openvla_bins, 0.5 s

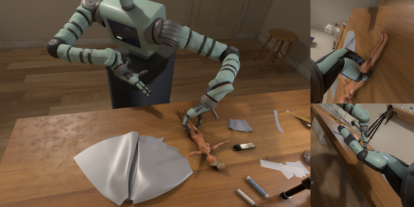R -74 -49 922, 30 77 56, 64 27 -72, 81, tips 101 26 37, 22 121 82, 4 129 86. L 152 99 815, 1 87 49, 96 -15 25, 30, tips 13 -18 104, 17 -59 105, 3 -62 105. Camera 640, 6 -72 -69

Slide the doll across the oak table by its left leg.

128 128 128 128 128 128 255 128 128 128 128 128 128 128 128 128 86 111 143 129 104 105 48 128 128 128 128 128 128 128 128 128
